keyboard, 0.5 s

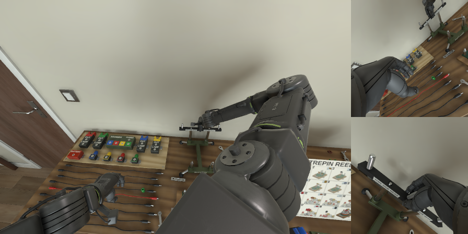R 150 596 535, -3 100 2, 5 -2 100, 12, tips 12 27 104, 19 51 106, 5 52 105, -9 36 47, -18 35 43. L -196 489 154, 0 100 0, -6 0 -100, 30, tips 12 -18 105, 20 -60 105, 5 -61 105, -8 -34 55, -18 -33 50. Base. Head -49 43. Camera 1594, 0 68 73, 100 0 0

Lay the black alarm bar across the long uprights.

R> d1 f1 z4 thumb -3 -26 11 index 2 18 6 middle 1 13 4 L> x1
